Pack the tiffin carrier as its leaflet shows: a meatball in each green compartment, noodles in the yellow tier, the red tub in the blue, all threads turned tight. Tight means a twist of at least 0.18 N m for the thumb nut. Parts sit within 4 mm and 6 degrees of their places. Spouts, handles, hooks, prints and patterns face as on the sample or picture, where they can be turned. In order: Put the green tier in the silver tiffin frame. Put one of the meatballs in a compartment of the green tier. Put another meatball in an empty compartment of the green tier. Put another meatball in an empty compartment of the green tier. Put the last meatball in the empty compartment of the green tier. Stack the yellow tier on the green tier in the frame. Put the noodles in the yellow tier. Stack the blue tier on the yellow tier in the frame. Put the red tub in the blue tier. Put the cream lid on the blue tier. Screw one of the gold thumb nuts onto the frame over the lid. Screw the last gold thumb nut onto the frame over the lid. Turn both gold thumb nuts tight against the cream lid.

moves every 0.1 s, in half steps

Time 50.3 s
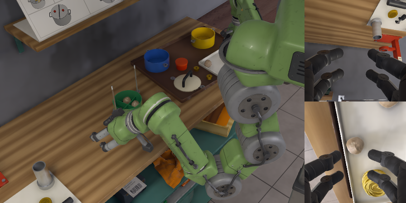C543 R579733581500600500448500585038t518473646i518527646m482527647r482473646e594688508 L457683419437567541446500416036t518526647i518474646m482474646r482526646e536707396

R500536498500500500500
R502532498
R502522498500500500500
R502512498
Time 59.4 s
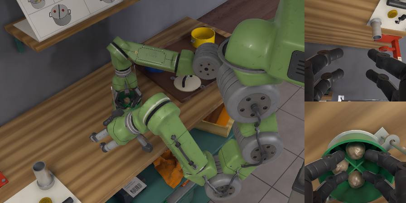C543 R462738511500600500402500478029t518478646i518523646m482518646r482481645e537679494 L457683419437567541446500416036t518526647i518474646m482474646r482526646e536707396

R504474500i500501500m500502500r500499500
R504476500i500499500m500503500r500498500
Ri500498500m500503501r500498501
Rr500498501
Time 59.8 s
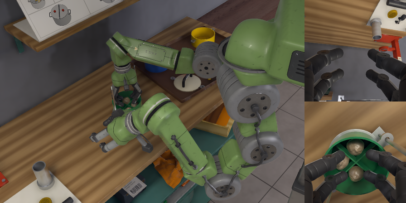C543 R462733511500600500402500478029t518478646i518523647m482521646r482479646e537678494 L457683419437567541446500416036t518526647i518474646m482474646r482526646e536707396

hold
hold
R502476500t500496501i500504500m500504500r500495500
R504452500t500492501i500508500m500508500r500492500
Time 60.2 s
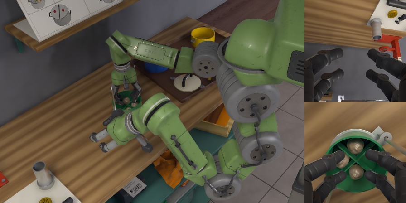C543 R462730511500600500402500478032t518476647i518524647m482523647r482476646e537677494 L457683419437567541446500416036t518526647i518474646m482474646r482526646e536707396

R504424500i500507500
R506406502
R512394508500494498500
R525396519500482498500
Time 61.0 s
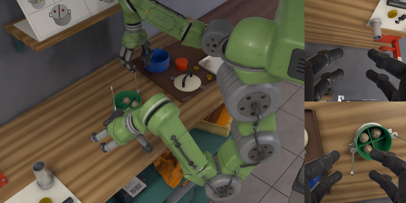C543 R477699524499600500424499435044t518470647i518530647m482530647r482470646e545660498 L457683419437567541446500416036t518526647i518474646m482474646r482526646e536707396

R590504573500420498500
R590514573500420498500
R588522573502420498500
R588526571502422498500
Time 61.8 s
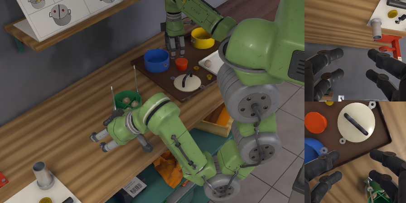C543 R513708554500600499529499404044t518470647i518530647m482530647r482470646e569665505 L457683419438567541446500416036t518526647i518474646m482474646r482526646e535708396

R586528568502422500500e536520517
R586528566502422498500e534516517
R586526568500422500500e529510521
R584528568500422500500e527510523
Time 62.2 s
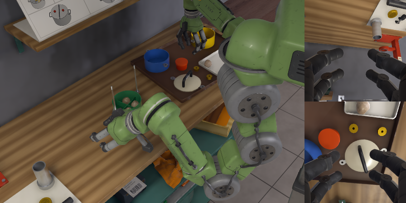C543 R531714569500600499576500435044t518470647i518530647m482530647r482470646e576668509 L457683419437567541446500416036t518526647i518474646m482474646r482526646e535708396

R582532566502422500500e525508523 Le504496500
R580538562502422500500
R570554554502424500500
R557566544502428500500
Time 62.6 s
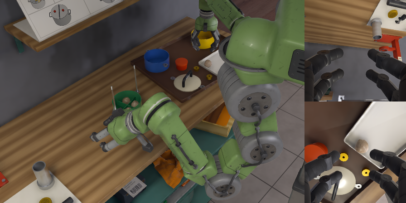C543 R547724582500600499599500486044t518470647i518530647m482530647r482470646e582670514 L458683419437567541446500416036t518526647i518474646m482474646r482526646e536707396

R535564527502442500500
R516548510502460500500
R504526500502480500500
hold
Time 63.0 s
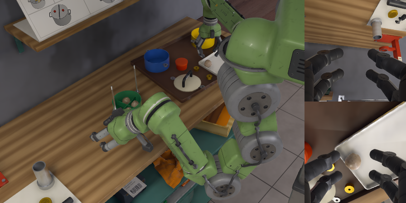C543 R550733585500600499599500511044t518470647i518530647m482530647r482470646e583673515 L457683419437567541446500416036t518526647i518474646m482474646r482526646e536707396

hold
hold
hold
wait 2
R498498498
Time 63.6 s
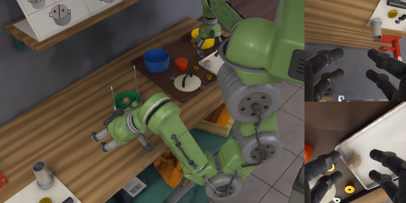C543 R550733585500600500599500511044t518470647i518530647m482530647r482470646e583673515 L457683419437567541446500416036t518526647i518474646m482474646r482526646e536707396

hold
hold
R502498498500498500500
hold
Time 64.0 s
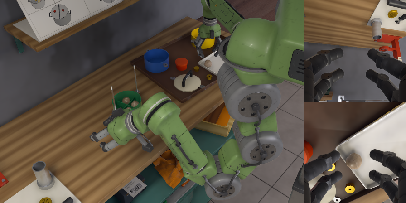C543 R550733585500600500599500512044t518470647i518530647m482530647r482470646e583673515 L457683419437567541446500416036t518526647i518474646m482474646r482526646e536707396

R502506498
R502520498
R500532498
R500536500
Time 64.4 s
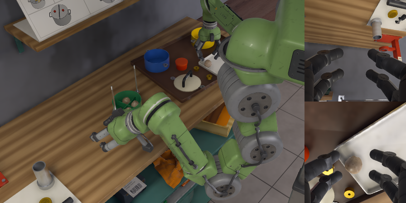C543 R550738585500600499599500512044t518470647i518530647m482530647r482470646e583675515 L457683419437567541446500416036t518526647i518474646m482474646r482526646e536707396

R500532498
R502524498
R502514498
R502504498
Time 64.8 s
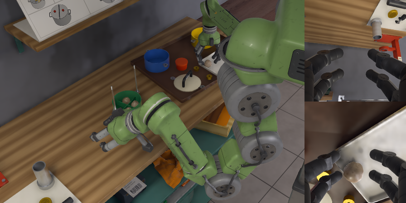C543 R550742585500600499599500512044t518470647i518530647m482530647r482470646e583677515 L457683419437567541446500416036t518526647i518474646m482474646r482526646e536707396

hold
hold
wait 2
Re498510500
Re498518500
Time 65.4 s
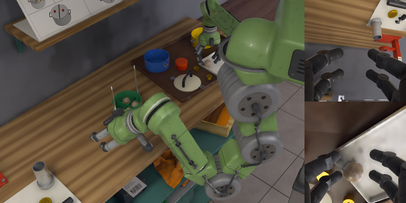C543 R550742585500600500599500512044t518470647i518530647m482530647r482470646e583678515 L457683419437567541446500416036t518526647i518474646m482474646r482526646e536707396

Rt500505500i500495500m500495500r500504500 Le502498500
R498498500t500511500i500490500m500490500r500510500e496508504
R496498502t500512500i500488500m500488500r500512500e496506506
Rt500503499i500496499m500495499r500504499e496504504
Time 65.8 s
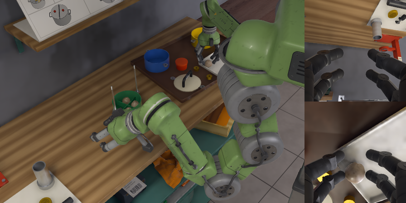C543 R549743585500600500599500512027t518479647i518522647m482523647r482477647e583681516 L458683419437567541446500416036t518526647i518474646m482474646r482526646e535708396

R500490500502500500500t500501499i500497499m500496499r500503499
R504476500504502498500
R504456508508502498500
R497444526518504497500m500497499
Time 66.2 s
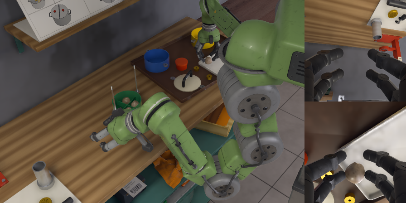C543 R549738586501600503599499511024t518480646i518520646m482522647r482477647e583679515 L457683419437567541446500416036t518526647i518474646m482474646r482526646e535708396

R491440544528508493500
R488444560534510493500
R488452572536508493500
R488460578536508493500
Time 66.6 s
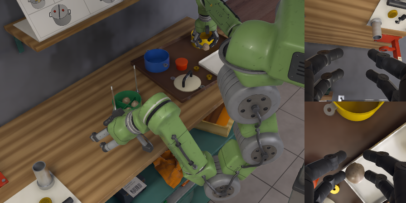C543 R547726599506597525600492504023t518480646i518519646m482522647r482477647e580678516 L457683419437567541446500416036t518526647i518474646m482474646r482526646e535708396

R490468580536508495500
R496474582538508495500
R506480576538508497500
R524490557538508497500
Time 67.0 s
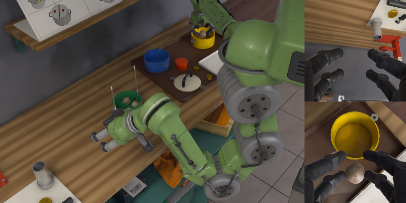C543 R546721617512587548599489495023t518480646i518519646m482522647r482477647e577679520 L457683419437567541446500416036t518526647i518474646m482474646r482526646e535708396

R541502523538506497500
R549512471538506497500
R550516431540506497500
R545518413540506497500
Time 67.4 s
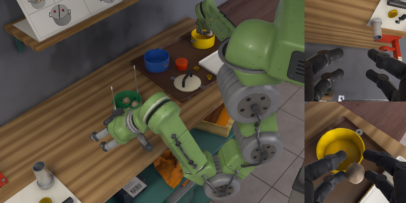C543 R555722615516570569599490488023t518480646i518519646m482522647r482477647e584690505 L458683419437567540446500416036t518526647i518474646m482474646r482526646e535708396

R541520411538506497500
R541524413538506497500
R540526417538506499500
R538530417538506499500
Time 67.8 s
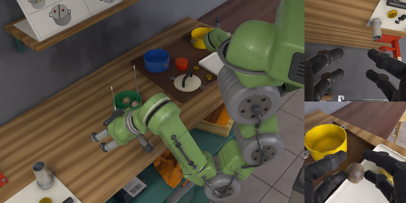C543 R563725597520548585598493481023t518480646i518519646m482522647r482477647e598699482 L457683419437567541446500416036t518526647i518474646m482474646r482526646e535708396

R538536419536504499500
R536542423536504499500
R530544437534504499500
R519542459526502499500
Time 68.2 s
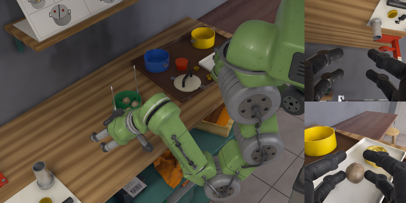C543 R571733582522525594597499477023t518480646i518519646m482522647r482477647e610703469 L458683419437567541446500416036t518526647i518474646m482474646r482526646e535708396

R509532480516500498500
R504518494
R502506498
hold
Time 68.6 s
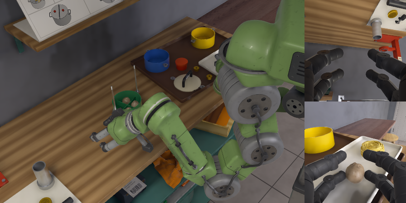C543 R572737579522518596597499477023t518480646i518519646m482522647r482477647e612704469 L457683419437567541446500416036t518526647i518474646m482474646r482526646e535708396

hold
hold
hold
R502500500
hold
R502500500
R502500500
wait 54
R502502500
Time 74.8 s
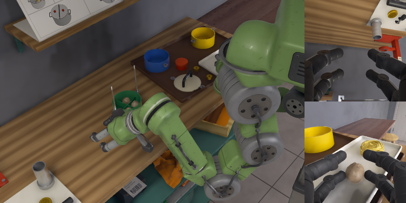C543 R572737579522518596597499477023t518480646i518519646m482522647r482477647e612704468 L457683419437567541446500416036t518526647i518474646m482474646r482526646e535708396

R502506500
R500508500
R500508498
hold
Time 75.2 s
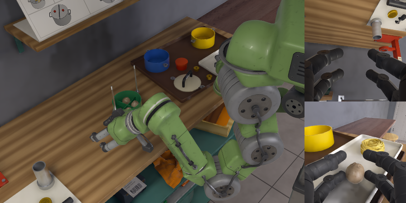C543 R572739579522518596597499477023t518480646i518519646m482522647r482477647e611705469 L457683419437567541446500416036t518526647i518474646m482474646r482526646e535708396

hold
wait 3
Rt500498500i500502500m500500499r500501499
Rt500494500i500506500m500504500r500497500
Rt500492500i500508500m500506500r500495500
